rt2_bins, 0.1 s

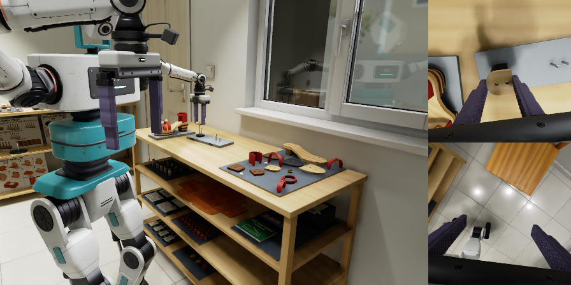R 459 -277 319, 0 0 -100, 0 -100 0, 128. L 60 775 107, 0 0 -100, 94 -34 0, 49. Base. Camera 849 -738 472, -40 87 -28, 91 42 1

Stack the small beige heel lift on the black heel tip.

0 128 128 128 128 128 128 0 128 128 126 128 128 130 177 128 128 128
